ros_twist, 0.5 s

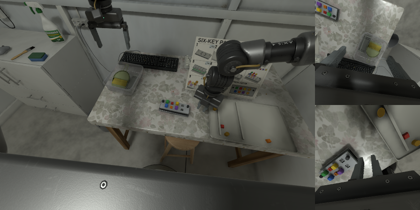R 469 -183 88, 0 0 -100, -52 -86 0, 20. L 588 234 325, 0 0 -100, 0 100 0, 110. Base. Camera 121 6 602, 56 6 -83, 10 -100 0

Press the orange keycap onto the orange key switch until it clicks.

right_twist: {linear: {x: -0.075, y: -0.230, z: 0.000}, angular: {x: 0.00, y: 0.00, z: -0.51}}
right_gripper: {position: 0.020}
left_twist: {linear: {x: 0.000, y: 0.000, z: 0.000}, angular: {x: 0.00, y: 0.00, z: 0.00}}
left_gripper: {position: 0.110}
cmd_vel: {linear: {x: 0.000, y: 0.000}, angular: {z: 0.000}}
